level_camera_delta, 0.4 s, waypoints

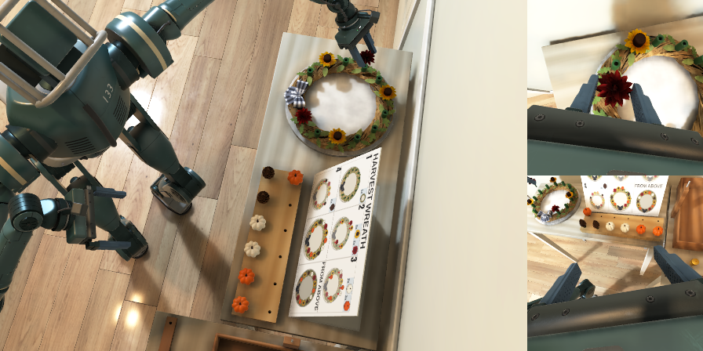R -341 1210 363, 75 65 12, 18 -3 -98, 110. L 278 1437 932, 47 80 -38, -62 0 -78, 50. Base. Camera 2336, -2 93 36, 100 2 0

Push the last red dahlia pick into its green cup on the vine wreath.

R500500500 L514501488500499499494
